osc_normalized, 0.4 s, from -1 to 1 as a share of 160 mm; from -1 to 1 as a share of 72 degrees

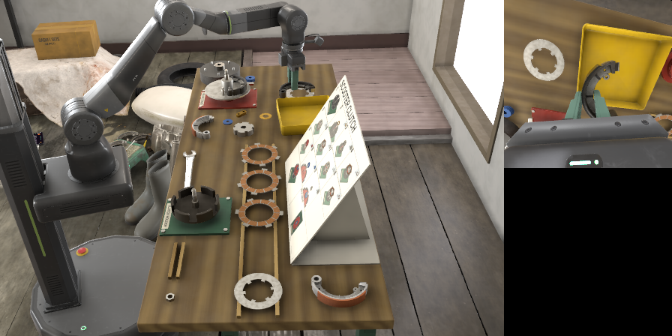R 753 15 99, -1 0 -100, 1 -100 0, 22. Base. Camera 223 -1579 929, 19 80 -57, 97 -26 -4

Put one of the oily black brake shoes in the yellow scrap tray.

[0.283, -0.192, -0.321, 0.003, 0.003, -0.145, 1.00, 0.000, 0.000, 0.000]
